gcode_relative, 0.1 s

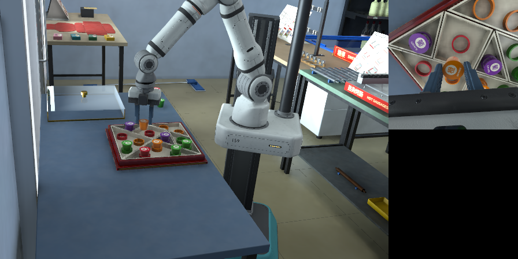R 303 -385 866, -1 1 -100, -9 100 1, 37. Base. Camera 1694 -29 1478, -91 -11 -40, -16 98 9

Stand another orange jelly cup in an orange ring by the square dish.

G91 G1 X13.6 Y-0.2 Z-1.6 A0.0 B0.0 C0.0 S30.8
